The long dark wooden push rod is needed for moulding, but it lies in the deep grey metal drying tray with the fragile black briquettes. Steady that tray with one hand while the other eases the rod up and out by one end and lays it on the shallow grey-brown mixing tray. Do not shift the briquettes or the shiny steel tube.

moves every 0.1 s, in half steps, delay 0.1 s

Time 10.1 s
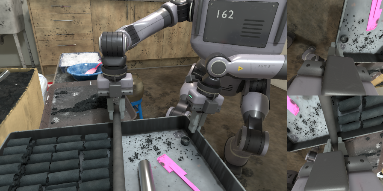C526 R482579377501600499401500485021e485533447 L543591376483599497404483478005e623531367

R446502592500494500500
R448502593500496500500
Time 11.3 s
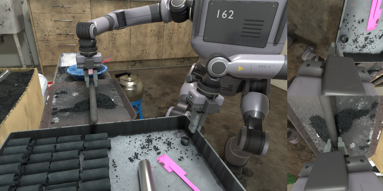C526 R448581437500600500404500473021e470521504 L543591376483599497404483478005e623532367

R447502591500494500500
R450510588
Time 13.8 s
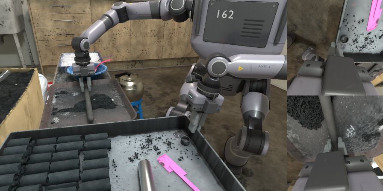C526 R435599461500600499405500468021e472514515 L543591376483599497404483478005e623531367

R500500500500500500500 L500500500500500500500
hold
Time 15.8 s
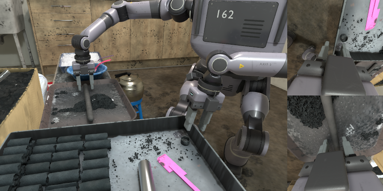C526 R435596461500600500406500467046e472512516 L544588376483598497404483478040e624531366

R499432499 L507446501
R500426500 L510442501
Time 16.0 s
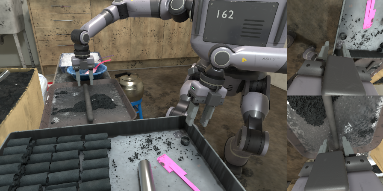C526 R435587461500600500406499467046e473508518 L545582376483598497404482478040e625528365

R501428499 L510444501
R501440499 L507452501
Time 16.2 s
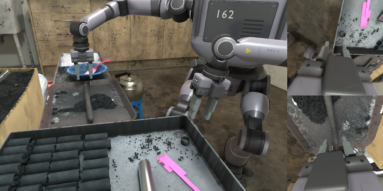C526 R435581461499600500406499467046e473506518 L546577377482598497404482478040e625526364

R500456500 L504464501
R500474500 L504478501
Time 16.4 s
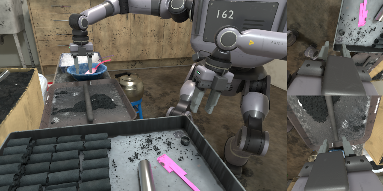C526 R435574461499600500405499467046e474503520 L546571377483598497404482478040e626523363

R500488500
L500498500
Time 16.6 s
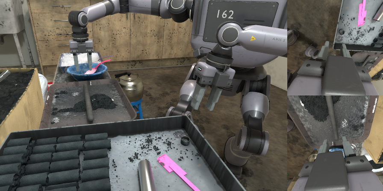C526 R435573461500600500406500467046e474503520 L547570377483598497404482478040e626523363

hold
hold
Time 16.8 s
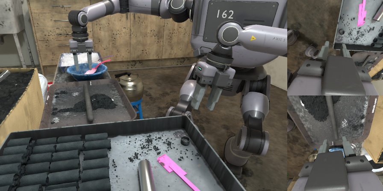C526 R435572461500600500406500467046e474503520 L547570377483598497404483478040e626523363

hold
hold
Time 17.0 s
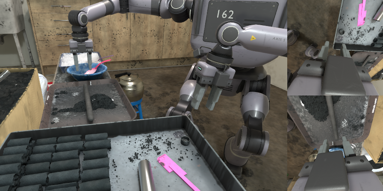C526 R435572461500600500406500467046e474503520 L547570377483598497404483478040e626523363

hold
hold
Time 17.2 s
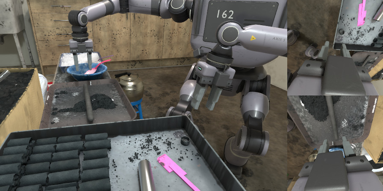C526 R435572461500600500406500467046e474503520 L547570377483598497404483478040e626523363

hold
hold
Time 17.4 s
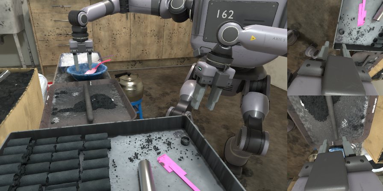C526 R435572461500600500406500467046e474503520 L547570377483598497404483478040e626523363

hold
hold
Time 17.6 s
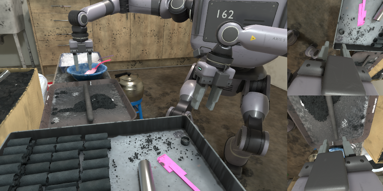C526 R435573461500600500406500467046e474503520 L547570377483598497404483478040e626523363

hold
hold
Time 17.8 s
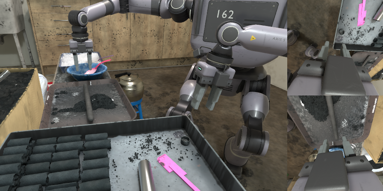C526 R435573461500600500406500467046e474503520 L547570377483598497404483478040e626523363

hold
hold
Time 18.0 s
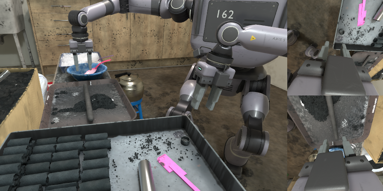C526 R435573461500600500406500467046e474503520 L547570377483598497404483478040e626523363

done
